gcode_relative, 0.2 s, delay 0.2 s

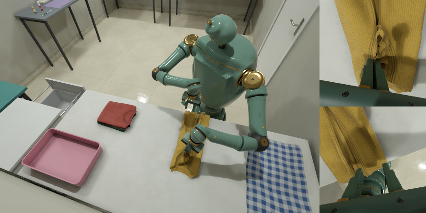R 328 44 102, 0 0 -100, 45 -89 0, 40. L 522 240 60, 16 -14 -98, -27 95 -18, 3. Base. Camera 858 490 964, -34 -52 -78, -81 58 -3

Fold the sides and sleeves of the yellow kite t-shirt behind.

T2 G91 G1 X-0.2 Y0.2 Z-0.6 A-3.8 B-2.8 C0.1 S18.3
